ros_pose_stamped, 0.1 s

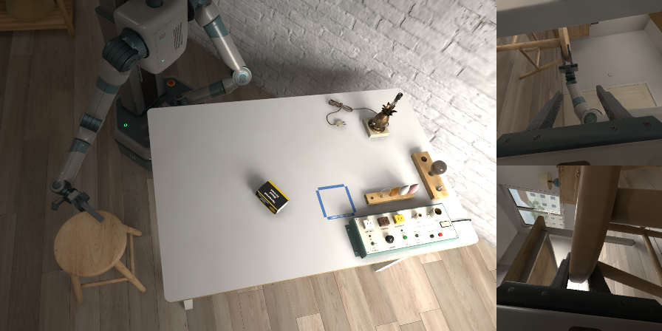R 285 -717 433, 100 -5 0, 0 0 -100, 31. L 158 -273 503, -9 -100 0, 0 0 100, 80. Camera 962 -929 2016, -17 46 -87, 83 54 13
right_pose: {position: {x: 0.2845, y: -0.7168, z: 0.4335}, orientation: {x: -0.487, y: 0.513, z: -0.513, w: 0.487}}
right_gripper: {position: 0.0310}
left_pose: {position: {x: 0.1576, y: -0.2734, z: 0.5032}, orientation: {x: 0.706, y: -0.030, z: -0.032, w: 0.706}}
left_gripper: {position: 0.0799}

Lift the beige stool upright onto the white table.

right_pose: {position: {x: 0.2839, y: -0.7132, z: 0.4410}, orientation: {x: -0.484, y: 0.516, z: -0.515, w: 0.484}}
right_gripper: {position: 0.0000}
left_pose: {position: {x: 0.1575, y: -0.2733, z: 0.5033}, orientation: {x: 0.706, y: -0.030, z: -0.032, w: 0.707}}
